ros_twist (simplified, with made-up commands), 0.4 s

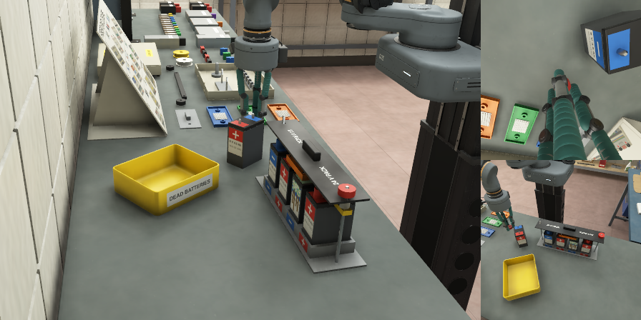R 476 -10 59, -1 0 -100, 43 90 0, 25. Camera 779 1178 561, -20 -87 -45, -98 21 4

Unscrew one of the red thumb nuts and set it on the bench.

twist: {linear: {x: 0.001, y: -0.010, z: -0.097}, angular: {x: 0.00, y: 0.00, z: -0.23}}
gripper: {position: 0.041}
